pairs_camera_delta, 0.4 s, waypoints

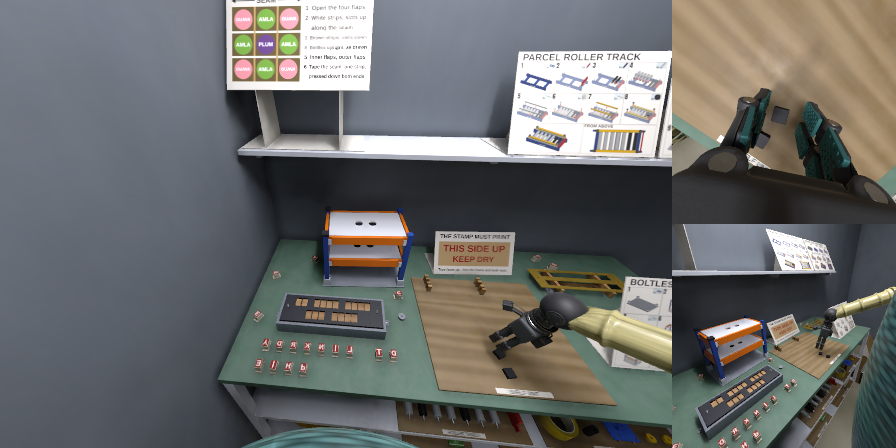R 543 371 720, -7 68 73, 94 -19 28, 44. Base. Camera 806, 0 -81 -58

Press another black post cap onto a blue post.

position x=-1 y=+7 z=+6 rotation rx=+0.0 ry=+0.2 rz=-0.2 | base forward=+0 left=+0 turn_left=-0.1
